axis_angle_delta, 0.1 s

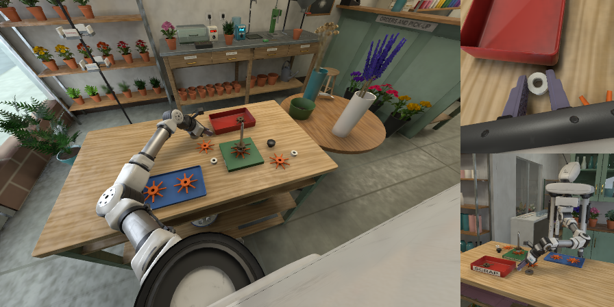R 878 -147 21, 22 -67 -71, -95 -31 0, 27. Base. Camera 243 -28 560, 62 -24 -75, -36 -93 0

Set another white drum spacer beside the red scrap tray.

position: 0.0 0.1 -0.1; rotation: 0.45 -0.12 0.88 0.1; gripper: 4.8
